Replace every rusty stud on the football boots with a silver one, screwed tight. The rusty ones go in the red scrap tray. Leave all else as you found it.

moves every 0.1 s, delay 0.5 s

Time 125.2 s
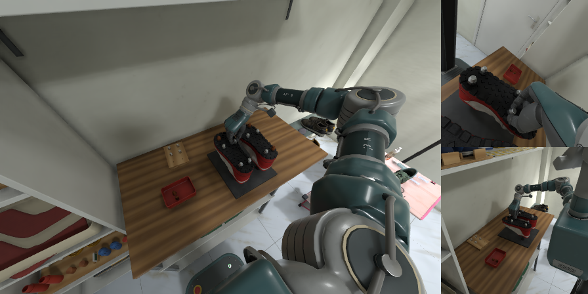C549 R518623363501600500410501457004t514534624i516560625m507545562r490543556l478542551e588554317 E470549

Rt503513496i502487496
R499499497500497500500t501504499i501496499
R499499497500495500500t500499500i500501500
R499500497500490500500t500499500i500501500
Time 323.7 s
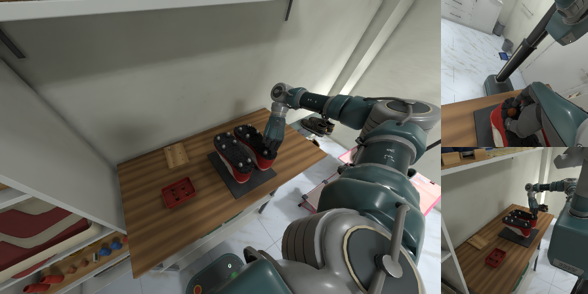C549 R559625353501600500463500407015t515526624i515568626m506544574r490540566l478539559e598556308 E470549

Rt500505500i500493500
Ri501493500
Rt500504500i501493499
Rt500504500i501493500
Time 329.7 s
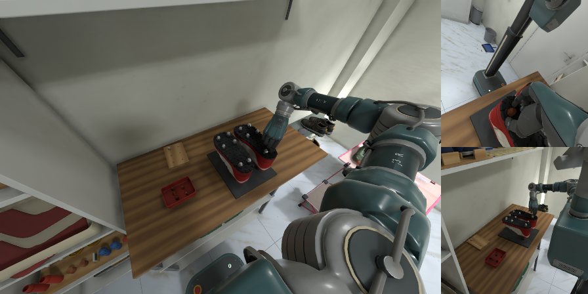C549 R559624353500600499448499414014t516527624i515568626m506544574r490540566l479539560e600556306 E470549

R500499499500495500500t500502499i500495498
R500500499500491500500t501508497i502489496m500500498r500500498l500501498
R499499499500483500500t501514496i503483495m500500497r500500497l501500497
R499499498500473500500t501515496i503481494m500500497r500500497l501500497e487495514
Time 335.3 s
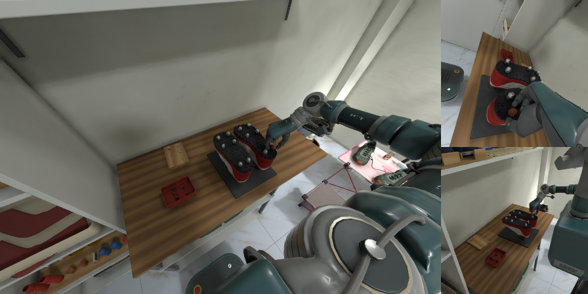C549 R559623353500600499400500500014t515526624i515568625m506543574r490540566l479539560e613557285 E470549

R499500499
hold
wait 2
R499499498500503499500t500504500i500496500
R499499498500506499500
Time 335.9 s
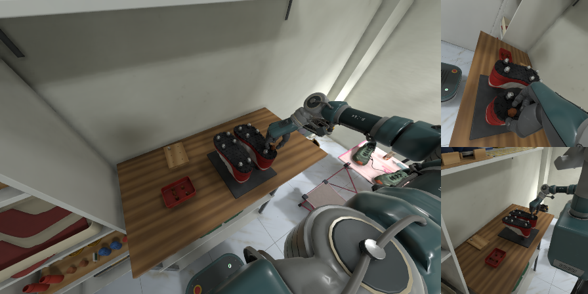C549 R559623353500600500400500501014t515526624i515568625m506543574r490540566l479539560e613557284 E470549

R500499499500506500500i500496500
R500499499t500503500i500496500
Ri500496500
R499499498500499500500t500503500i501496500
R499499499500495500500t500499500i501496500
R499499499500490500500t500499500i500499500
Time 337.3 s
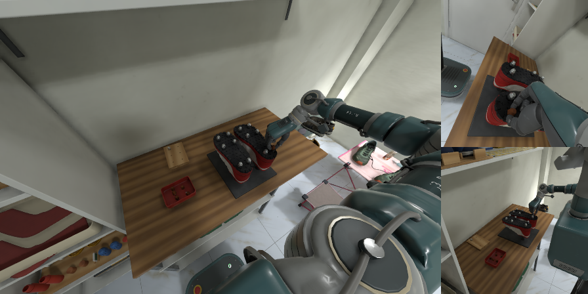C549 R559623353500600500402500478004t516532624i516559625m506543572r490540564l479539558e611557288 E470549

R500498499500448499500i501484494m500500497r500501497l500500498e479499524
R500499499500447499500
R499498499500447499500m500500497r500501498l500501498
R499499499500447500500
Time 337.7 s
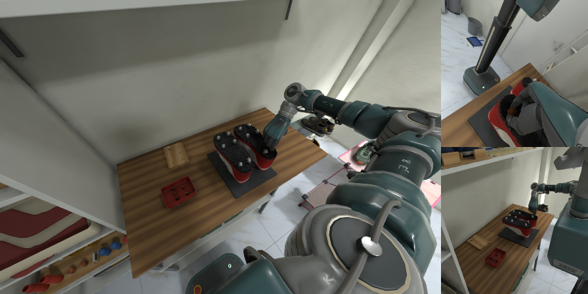C549 R559623353499600500440500420004t516533624i517559625m506544569r490540561l479540555e603558302 E470549

R499499499500448500500
R500498499501448500500t500514496m500501498r500501499l500501499
R500498499501447500500e505496497
R500498499501447500500
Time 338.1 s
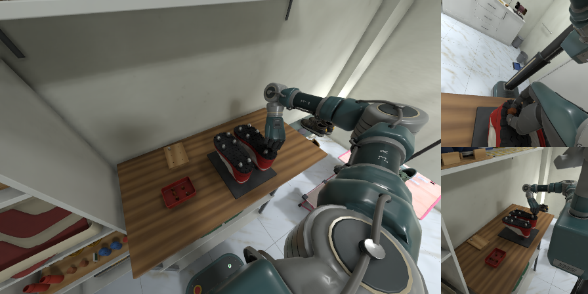C549 R559624353500600500509500400003t516533624i516560625m506544565r490541558l479540553e595559311 E470549

R499498499501448500500
R499498499501449500500
R499497498500456499500
R499496498500466499500
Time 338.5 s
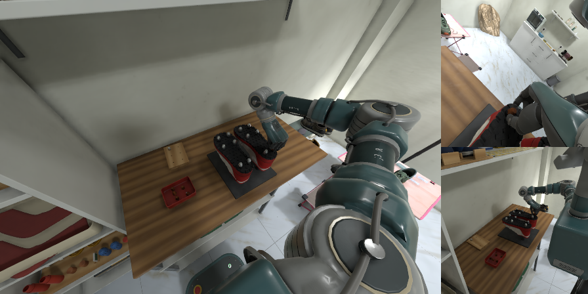C549 R559624353499600500573500432004t516533624i516560625m506544563r490542557l478542551e593559313 E470549

R499491498500481500500
R500487499
R500485499
R500488499
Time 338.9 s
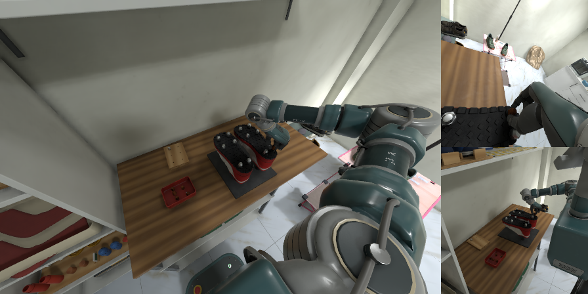C549 R559623353499600500600501497004t514533624i516559625m506545562r490542556l478542551e598558308 E470549

R499492498
R500497498
Rt503515495r500501499
hold
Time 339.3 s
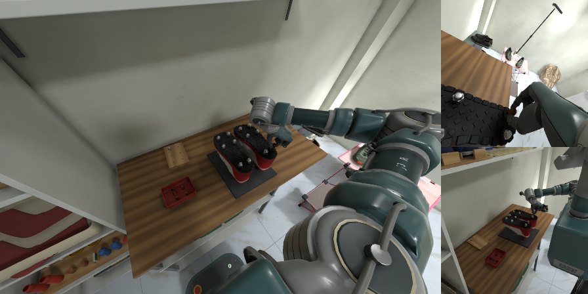C549 R559619353500600500598500521004t514533624i516559625m506545562r490542556l478542551e602558304 E470549

hold
R492495497500499500500
R482491495500498500500
R467491493500496500500
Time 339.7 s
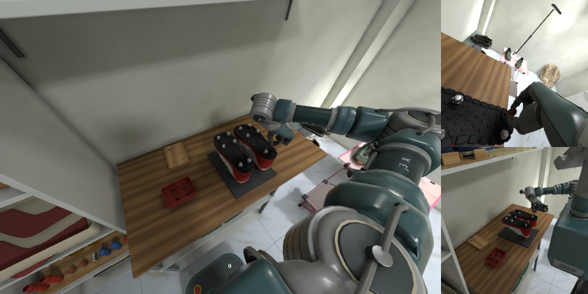C549 R559617353500600500598500521004t514533624i516559625m506545562r490542556l478542551e602557303 E470549

R455495491500496500500
R447498489500496500500
R444499488500496500500
R443499488500495500500
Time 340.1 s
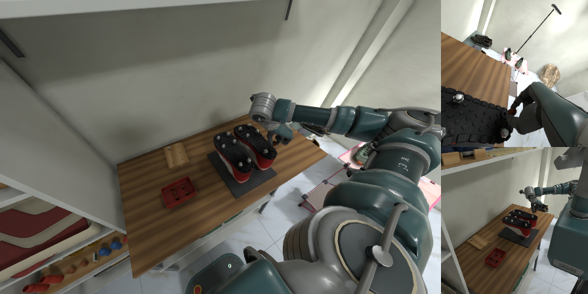C549 R558616352500600500598500521004t514533624i516559625m506545562r490543556l478542551e602557304 E470549

R443499488500495500500e452479531
R443500488500496500500e447472528
R443499488500496500500e441468524
R443501488500496500500e439470519
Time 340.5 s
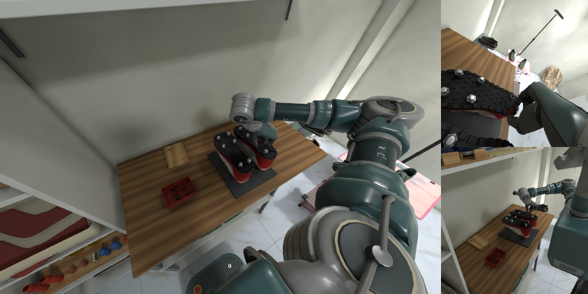C549 R540614349500600500596500526004t514533624i516559625m506545562r490543556l478542551e593557313 E470549

R444503488500496500500e437470513
R446511488500496501500e439482509
R448519489500496501500e445502508
R452528490500495501500e450517507
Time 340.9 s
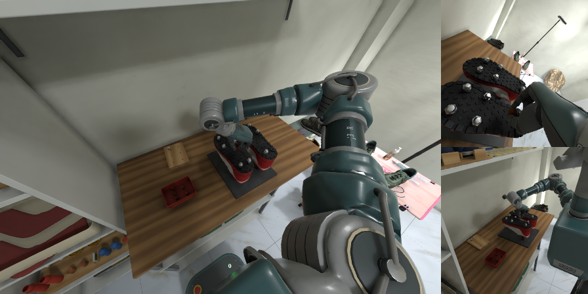C549 R517614345500600500595500532004t514533624i516559625m506545562r490543556l478542551e573549327 E470549

R456535491500495500500e450522504
R459540491500496500500
R461541491500496501500
R461542491500495501500
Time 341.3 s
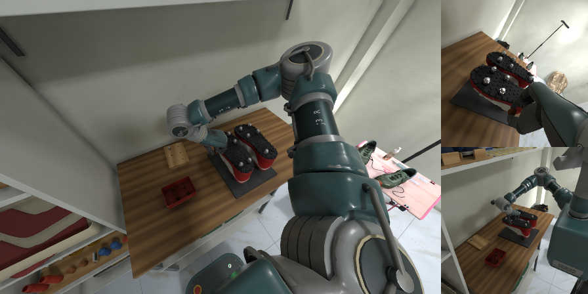C549 R495617341500600500593500538004t514533624i516559625m506545562r490543556l478542551e548538333 E470549

R462541491501495501500
R462541491501496501500t504515495i503485495
R464538492500496501500e466535488
R471531493500496500500
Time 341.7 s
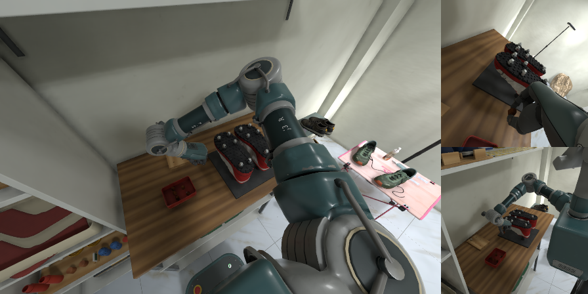C549 R477632338501600500590499543004t514533624i516559625m506545562r490543556l478542551e527546335 E470549

R480522495500497500500
R489511497501498501500
hold
hold
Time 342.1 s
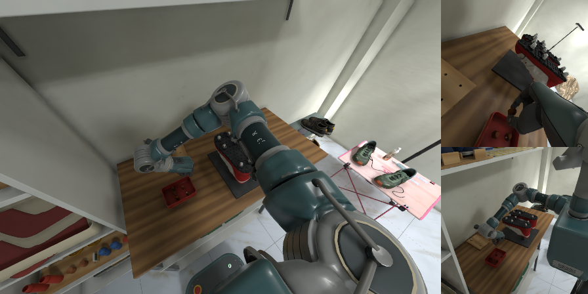C549 R462649335500600500588500548004t515533624i516559625m506545562r490543556l478542551e510558332 E470549

hold
hold
hold
hold
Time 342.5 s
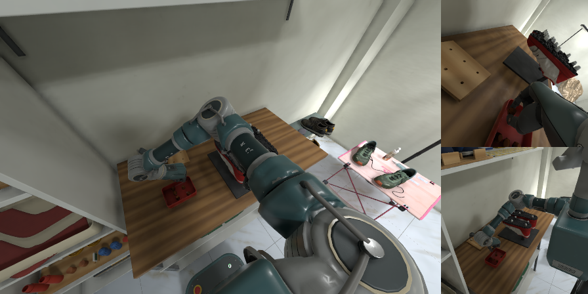C549 R455657334500600500586500552004t516533624i517559625m506545562r490543556l478542551e502567328 E470549

R500499500
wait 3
R501508498
R501517497
R501521496
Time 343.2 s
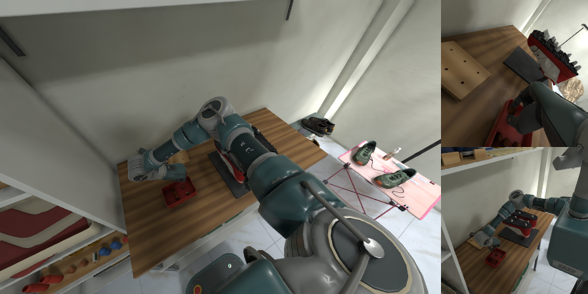C549 R455657334500600500586500552004t516533624i517559625m506545562r490543556l478542551e502566328 E470549

R500517497
R501513498
R501509498
hold
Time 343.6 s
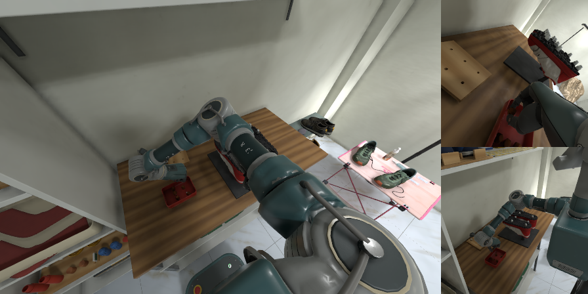C549 R455659334500600500586500552004t516533624i517559625m506545562r490543556l478542551e502567328 E470549

hold
hold
R500500499500499500500t502511497i501488496
R500499499500498500500t500504499i500496499
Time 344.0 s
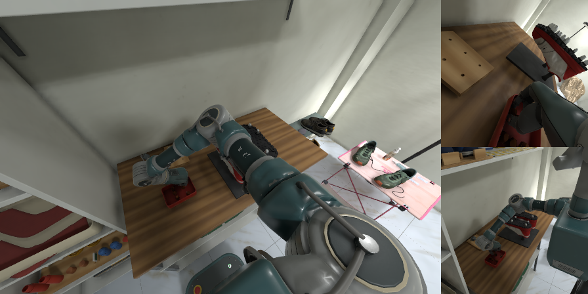C549 R455665333500600500586500552004t516533624i517559625m506545562r490543556l478542551e501572327 E470549

R500498499500498500500t500499500i500501500
R500496499500498500500t500499500i500501500
R500489499t500498500i500502500
R499481500t500498500i500502500
R496471506t500495500i500506500m500500502r500499501l500499501
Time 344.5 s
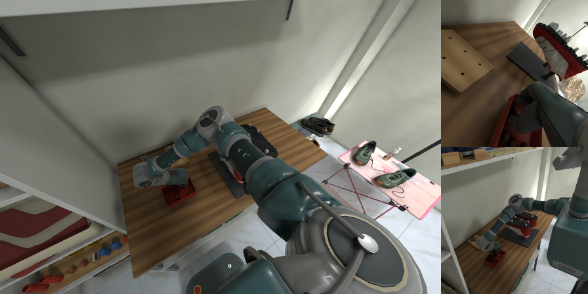C549 R455666333500600500585500552004t516533624i517560625m506545562r490543556l478542551e501572327 E470549

R493467514500499500500t499490500i499511500m500499506r500499502l500500503
R485475528500494500500m500499508r500498506l500499504
R479489541500488500500m500499507r500499504l501498506
R475499548500482499500m500500505
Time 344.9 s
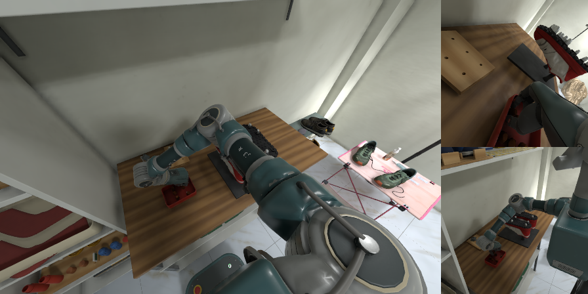C549 R456664333500600500584500554007t516531624i517562626m506545562r490543556l478542551e501571327 E470549

R475501549500477500500i499500500m500500503r500498503l500500502e493508496
R475501549501475500500m500500502r500498503l500500502e496511496
R476502549501475501500r500499503
R475502549501475501500m500500501
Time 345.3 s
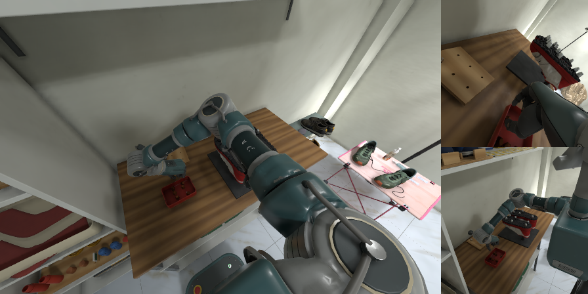C549 R452653339499600500582501557020t515522624i516572626m506544568r490541559l478541554e502564329 E470549

R475502549501474501500r500501501l501499501
R477502545501474500500r500501501
R480503539501475500500r500501501
R486507527501478501500
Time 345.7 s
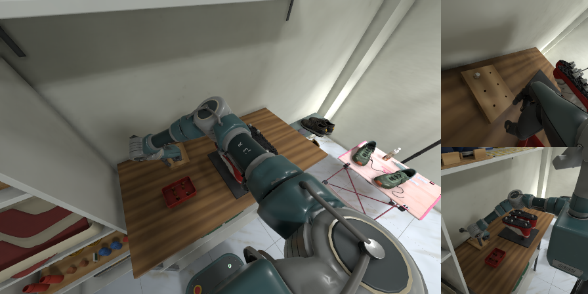C549 R443654359500600499563501578023t515521624i515573626m506543573r490539563l478540558e499566327 E470549

R492510515501483501500
R497508505501490501500
hold
hold
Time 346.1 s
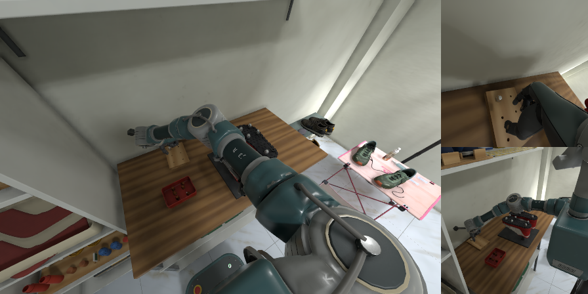C549 R433654379500600499532501595023t515520624i515573626m506543574r490540565l479539560e495571324 E470549

hold
hold
hold
hold
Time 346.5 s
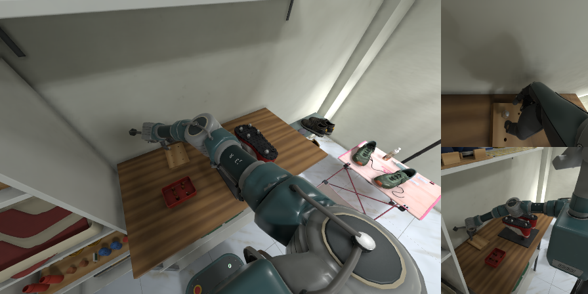C549 R430658387500600499509501600023t515520624i515573626m506543574r490540566l479539560e493575321 E470549

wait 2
R500506497t500505500i500493499
R500512496500501500500
R499514496i500494500
R500510498t500504500i500496500
R500506498i500496500
R501503498t500504500i500495500
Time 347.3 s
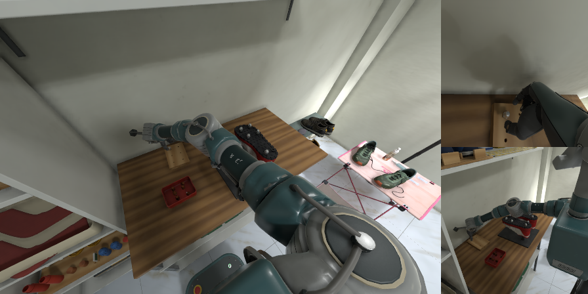C549 R430658387500600500508500600023t515520624i515573626m506543574r490540566l479539560e493575322 E470549

Rt500504500i501496500
Rt500504500i501495500
Rt500504500i501495500
Rt500504500i500495500
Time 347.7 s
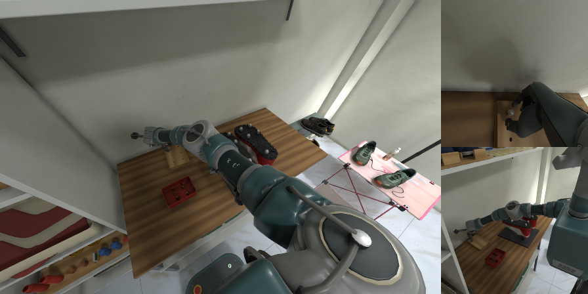C549 R429663387500600500509500600014t515526624i515566625m506543574r490540566l479539560e491579319 E470549

Rt500502499i500497499
R500499497t501506498i501493497m500500499r500500499l500500499
R500493497t501510497i502490496m500500497r500500497l500500497e503501503
R500487497t501511497i502489496l501500497
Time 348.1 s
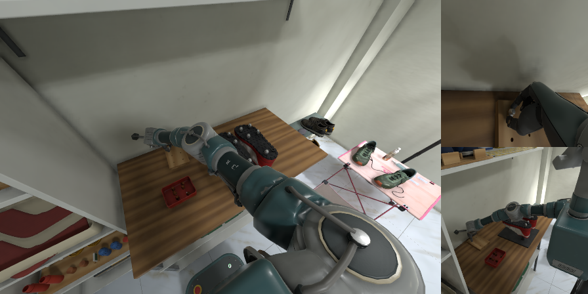C549 R429664387500600500509500600007t515531624i516561626m506543574r490540566l479539560e490580318 E470549

R501489495t501511497m500500497r500500497
R500496491i501490497m500500497r500500497l501501497
R500504492m500500497
R500509495m500500497r500500497l500500498
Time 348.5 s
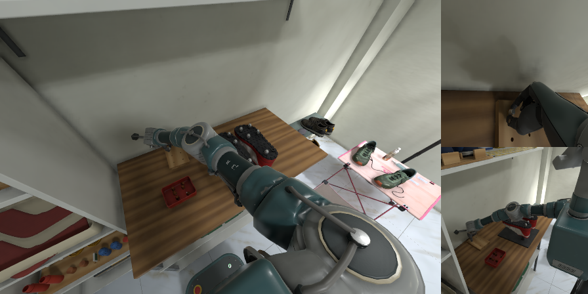C549 R429664387500600500509500600005t515532624i516559625m506543574r490540565l479539559e490580318 E470549

R500511497m500500497r499500497l500500498
R500509498
R501508498m500500497r500501498l500501498
hold
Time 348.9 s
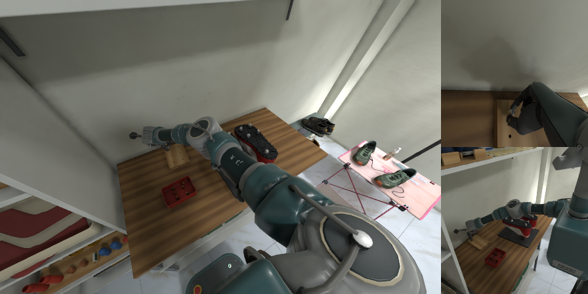C549 R429660385500600500509500600004t515532624i516559625m507544569r491540561l480539555e493578321 E470549

hold
Rm500501498r499501499l500501499
hold
R501499497
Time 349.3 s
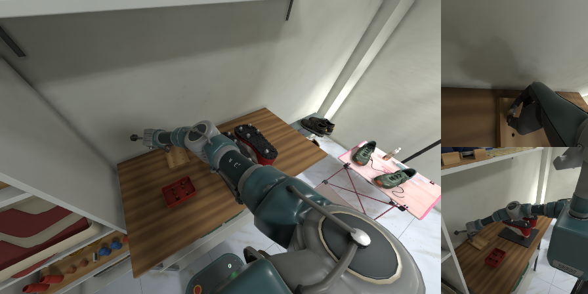C549 R429664385500600500509500600004t515532624i516558625m507544566r490540558l479540553e492580320 E470549

R501490497r500502499
R503477498
R508462497
R518455494500501500500
R530455492
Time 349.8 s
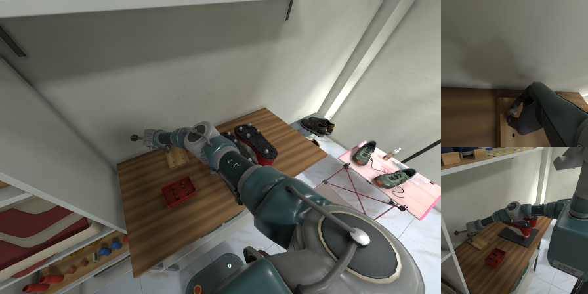C549 R429664385500600500509500600005t515532624i516558625m507545563r490542556l478541551e491580320 E470549

R540459490
R546463489
R548467487
R548467487499501499500
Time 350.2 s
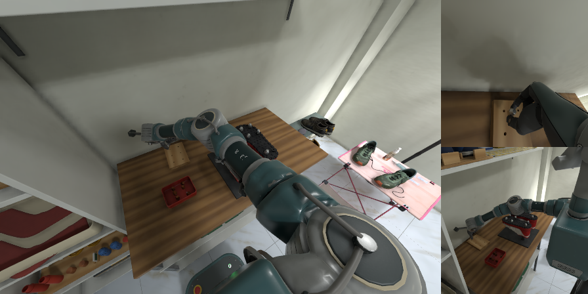C549 R430656384500600500509500600005t515532624i516558625m507545563r490543556l478541551e497573324 E470549

R548467487
R548467488
R549469488
R550470487500501500500
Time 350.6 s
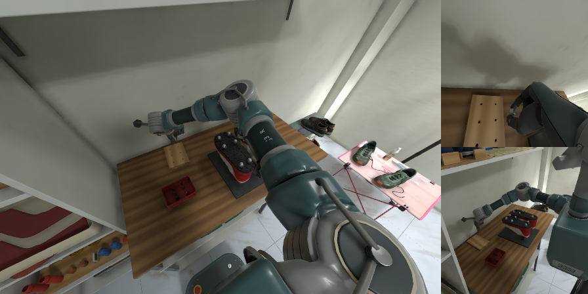C549 R447638380499600500510500599005t515532624i516558625m507545563r490543556l478541551e516558333 E470549

R552475487
R554480486499501499500
R555487486
R556493486
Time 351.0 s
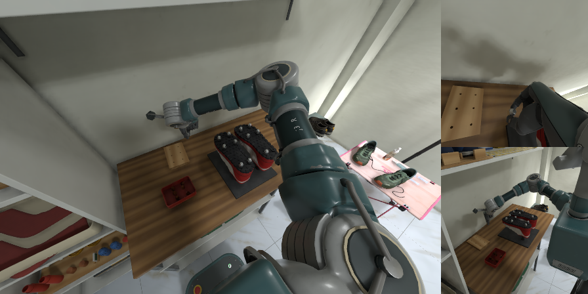C549 R466625375499600500511500599005t515532624i516558625m507545563r490543556l478541551e537548335 E470549

R557498486
R557500485500501500500
R557500485
R557500485
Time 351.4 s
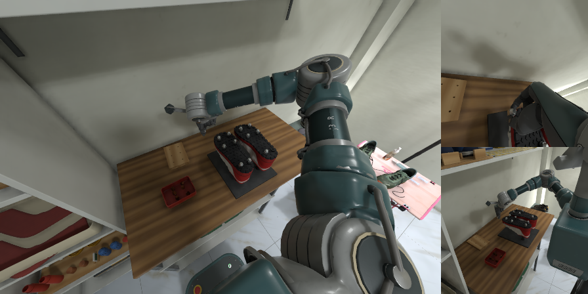C549 R487615370499600500512500599005t515532624i516558625m507545563r490543556l478541551e559543331 E470549

R556500485499501499500
R556500485
R556500485
R557500485
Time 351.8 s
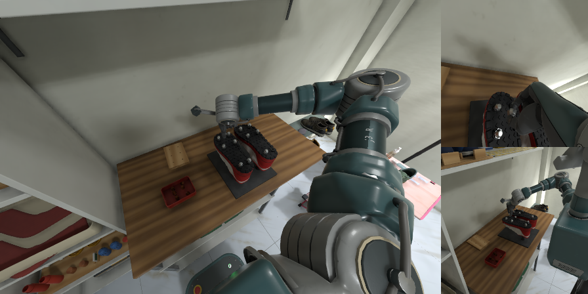C549 R509614365499600500513500599005t515532624i516558625m507545563r490543556l478541551e582546321 E470549

R554500486500501500500e530532440
R549501487e521531445
R539501489
R529500492
